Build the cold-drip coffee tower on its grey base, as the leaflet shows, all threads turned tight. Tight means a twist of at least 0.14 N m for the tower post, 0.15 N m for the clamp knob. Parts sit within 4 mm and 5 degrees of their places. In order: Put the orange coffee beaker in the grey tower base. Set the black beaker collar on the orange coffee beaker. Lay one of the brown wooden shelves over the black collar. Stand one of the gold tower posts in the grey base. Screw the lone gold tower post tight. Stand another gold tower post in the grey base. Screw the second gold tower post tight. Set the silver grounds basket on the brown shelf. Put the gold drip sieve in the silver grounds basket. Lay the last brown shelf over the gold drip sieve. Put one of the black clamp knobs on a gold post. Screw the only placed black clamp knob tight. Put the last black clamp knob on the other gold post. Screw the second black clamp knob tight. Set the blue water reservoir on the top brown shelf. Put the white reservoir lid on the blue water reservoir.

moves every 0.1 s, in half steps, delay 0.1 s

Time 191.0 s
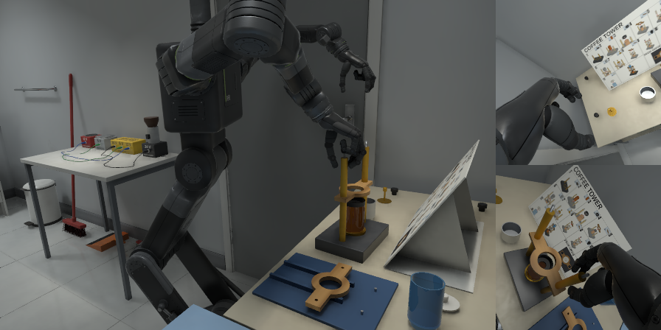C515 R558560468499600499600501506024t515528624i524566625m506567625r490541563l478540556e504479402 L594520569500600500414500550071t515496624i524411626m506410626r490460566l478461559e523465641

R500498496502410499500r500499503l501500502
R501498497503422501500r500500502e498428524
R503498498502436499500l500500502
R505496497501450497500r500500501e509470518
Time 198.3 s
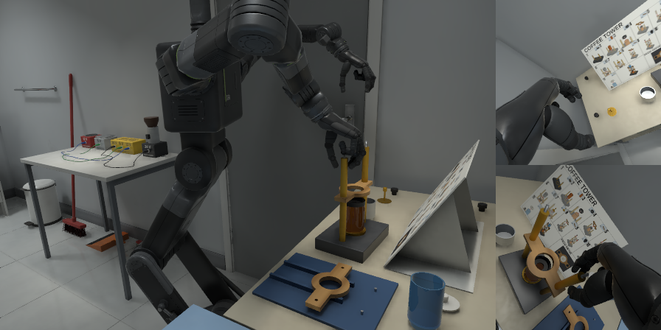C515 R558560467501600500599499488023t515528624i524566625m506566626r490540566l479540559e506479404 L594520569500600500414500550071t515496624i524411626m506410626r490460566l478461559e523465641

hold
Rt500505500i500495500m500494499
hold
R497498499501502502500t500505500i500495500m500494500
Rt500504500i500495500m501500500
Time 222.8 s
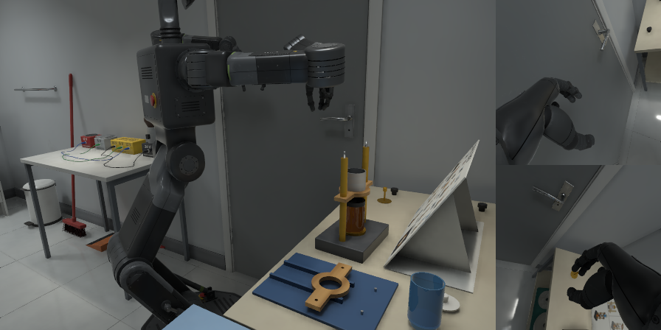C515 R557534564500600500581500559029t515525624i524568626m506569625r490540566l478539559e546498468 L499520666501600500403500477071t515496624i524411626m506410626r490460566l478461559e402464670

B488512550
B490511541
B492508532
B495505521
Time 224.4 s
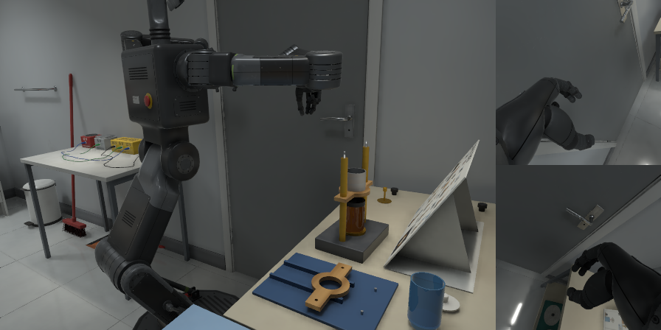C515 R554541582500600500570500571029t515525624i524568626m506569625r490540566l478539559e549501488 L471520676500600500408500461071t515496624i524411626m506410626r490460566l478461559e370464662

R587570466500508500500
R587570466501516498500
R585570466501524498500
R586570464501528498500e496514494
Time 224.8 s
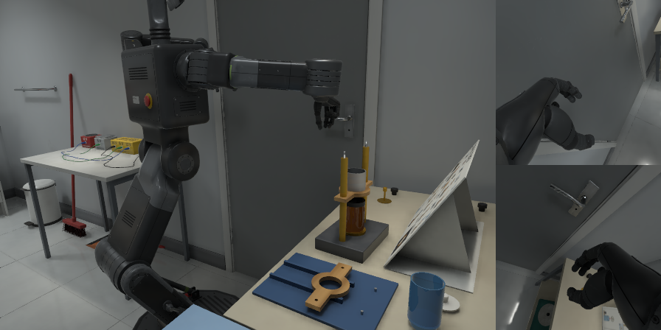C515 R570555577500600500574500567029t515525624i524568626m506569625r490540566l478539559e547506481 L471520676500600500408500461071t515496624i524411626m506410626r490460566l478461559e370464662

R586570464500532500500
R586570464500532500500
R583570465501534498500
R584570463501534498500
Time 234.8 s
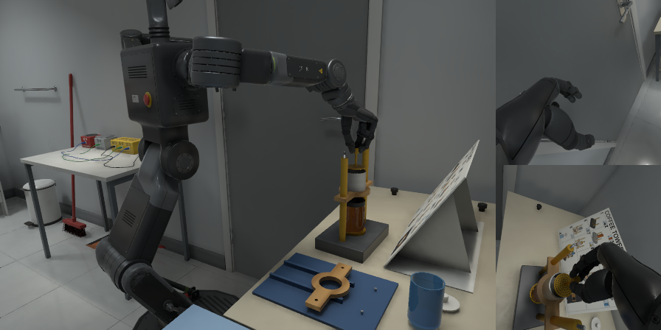C515 R570554481500600500593500538004t514537624i524555625m506557625r490543556l478542551e485495427 L471520675500600500408501461071t515496624i524411626m506410626r490460566l478461559e370463662

R501518503
R501520503
R501526503
R499532502
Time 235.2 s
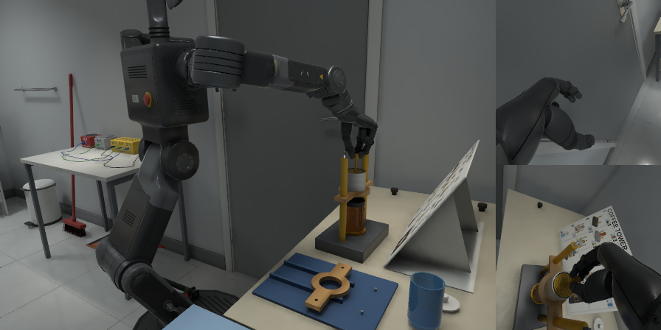C515 R570558482500600500593500538004t514537624i524555625m506557625r490543556l478542551e486495427 L471520675500600500408500461071t515496624i524411626m506410626r490460566l478461559e370463662

R501534503
R499536502
R501534503e506510500
R499530502
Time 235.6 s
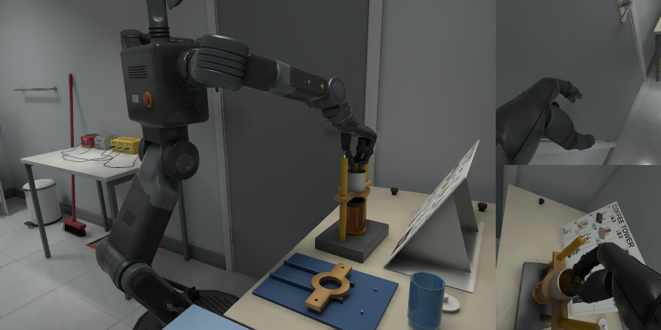C515 R570565482500600500593500538004t514537624i524555625m506557625r490543556l478542551e488495427 L471520675500600500408500461071t515496624i524411626m506410626r490460566l478461559e370463662

R501518503
hold
hold
hold
Rt500506498i499497499m500496498
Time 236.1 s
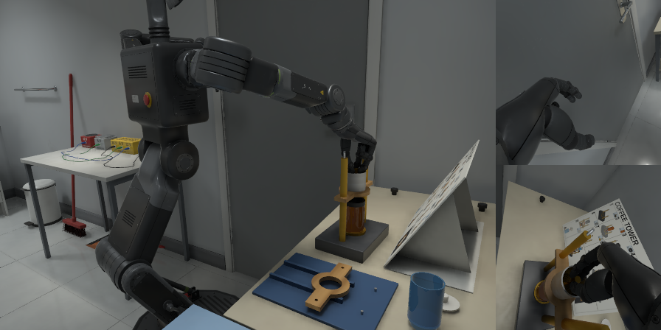C515 R570568482500600500593500538006t514535624i524555625m506557625r490543556l478542551e488496428 L471520675500600500408501461071t515496624i524411626m506410626r490460566l478461559e370463662

Rt500499500i500499500m500499500
Ri500501500m500501500
Rt500499500i500502500m500502500
Rt500499500i500503500m500502500
Rt500498500i500503500m500503500
Rt500495500i500507500m500506500r500498504l500498503
Rt501496500m500507500l500499503
Rt501498500m501506500r500498507l501498505
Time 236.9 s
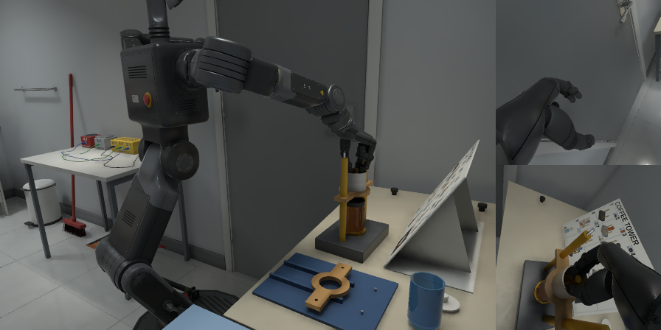C515 R570568482500600500593500538016t514531624i524561625m506562625r490542558l478541552e488496428 L471520675500600500408500461071t515496624i524411626m506410626r490460566l478461559e370463662

Rr500500504l500500503
R501492503m501504501r500500504l500500503
R501480503t500498500l500500502
R501470503t500499500m500503501r500500502
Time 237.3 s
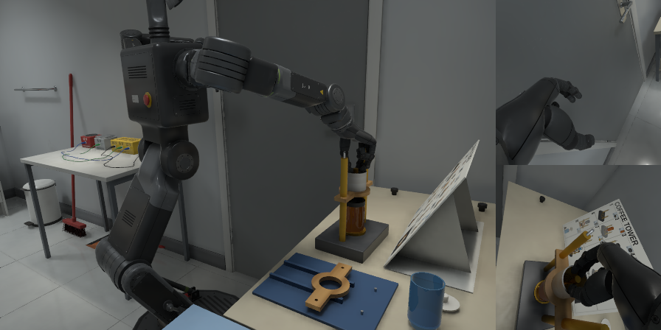C515 R570568482500600500593500538020t515530624i524564625m507566625r490541564l478540557e488496428 L471520675500600500408500461071t515496624i524411626m506410626r490460566l478461559e370463662

R502466501m500498500l500500501
R499474502m500497500r500499501
R499486502r500499501l501500501
hold
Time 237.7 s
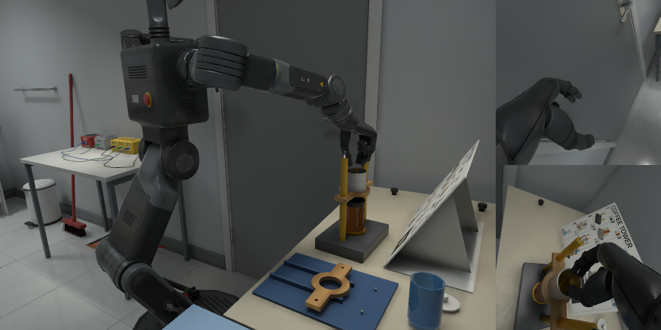C515 R570562482500600500593500538020t515529624i524564625m507565625r490541565l478540558e487495427 L471520675500600500408500461071t515496624i524411626m506410626r490460566l478461559e370463662

hold
R501482503t500497500i500504500m500503500l500499501
R502462501t500491500i500509500m500509500
R501436498t500486500i500514500m500514500e483498495
R497420490t500483500i500516500m500516500e478500495 Le500500500
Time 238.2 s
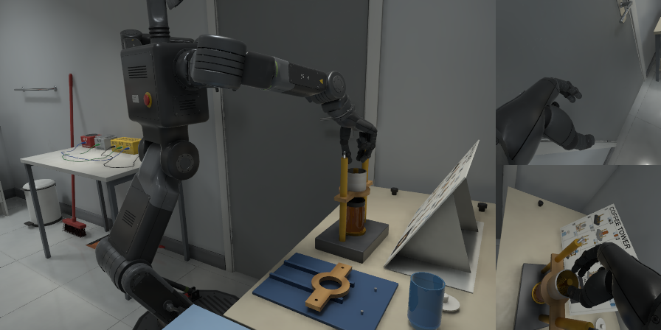C515 R570559482500600500593500538027t515526624i524568625m507568625r490540566l479539559e486494427 L471520675500600500408500461071t515496624i524411626m506410626r490460566l478461559e370463662

R492410473t500483500i500517500m500517500e464498494
R482418448t500485500i500515500m500515500e450496495
R474446420e436500493 Le500500500
R469488401500498500500e426508496
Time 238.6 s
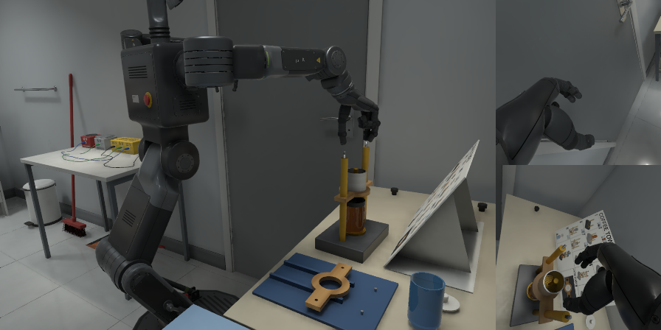C515 R569544476500600500593500538069t515505624i524589626m507590625r490540566l478539560e480494426 L471520676500600500408500461071t515496624i524411626m506410626r490460566l478461559e370463662

R467522396500494500500e430518497 Le500492500
R466546398499490502500e437528500
R464552403499486502500e445534503
R460558406499482502500e455540505
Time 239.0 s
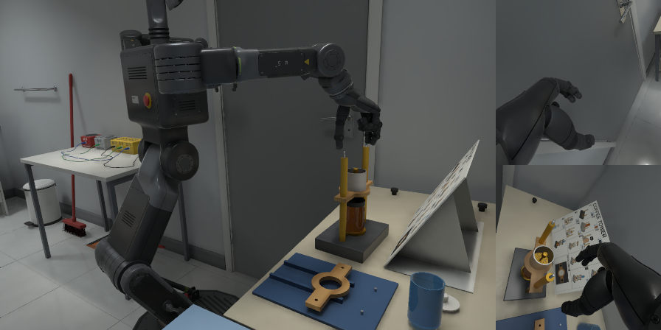C515 R562545457500600500591500541078t515501624i524593625m507594625r490540566l478539560e467497425 L471519675501600500408501461071t515496624i524411626m506410626r490460566l478461559e370463662

R456558411500480500500
R451558413500478500500
R446562415498476499500
R443564418498476499500
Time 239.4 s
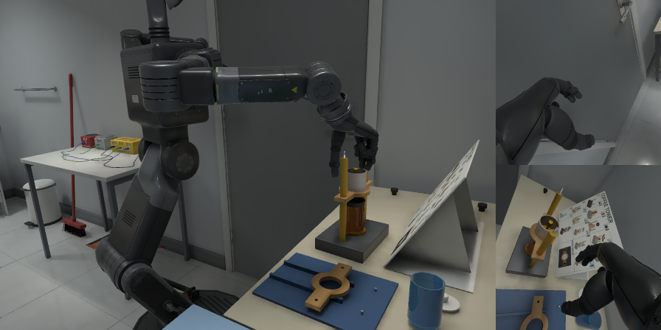C515 R554557439500600500586500552078t515501624i524593625m507594625r490540566l478539560e459505427 L471520675500600500408500461071t515496624i524411626m506410626r490460566l478461559e370463662

R443566423498476499500
R443570427499476502500
R445576432499476502500
R449584440499476502500
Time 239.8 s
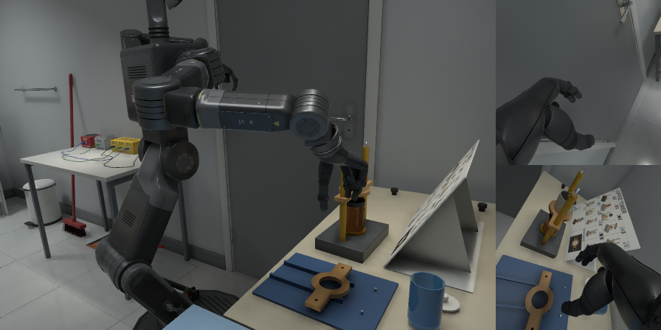C515 R544570424501600500576499564078t515501624i524593625m507594625r490540566l478539560e455513428 L471520675501600500408501461071t515496624i524411626m506410626r490460566l478461559e370463662

R458594450498476499500
R465600460498478499500
R477598471497480501500
R486588481497484501500
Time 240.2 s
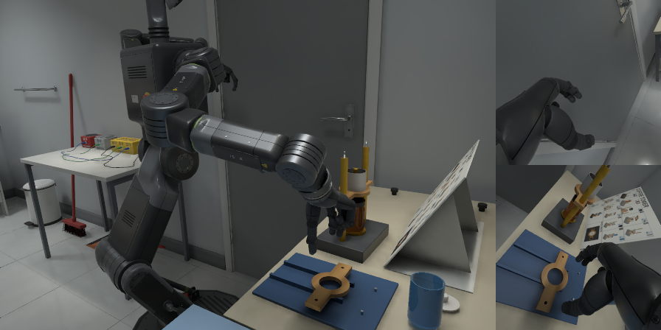C515 R535588413501600501566499575078t515501624i524593625m507594625r490540566l478539560e458522430 L471520675501600500408501461071t515496624i524411626m506410626r490460566l478461559e370463662

R495566491497488501500
R496546498
R499522502500496500500
R499508502
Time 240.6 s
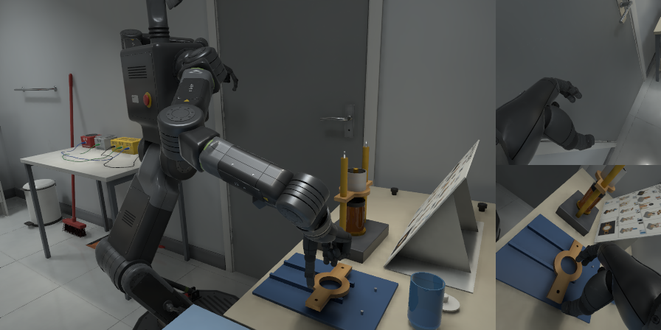C515 R533602410500600500559500581078t515501624i524593625m507594625r490540566l478539560e465529432 L471520675500600500408500461071t515496624i524411626m506410626r490460566l478461559e370463662

hold
hold
hold
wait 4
R499512502
